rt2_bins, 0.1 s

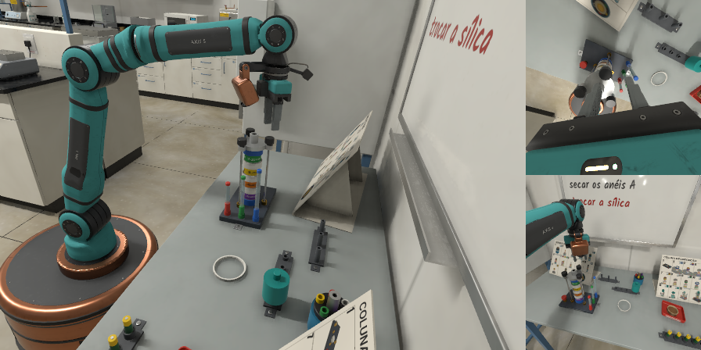R 750 -20 301, 0 0 -100, 53 -85 0, 43. Camera 855 -831 588, -12 87 -49, 98 18 7

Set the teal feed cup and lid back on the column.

0 131 114 125 128 128 162 145
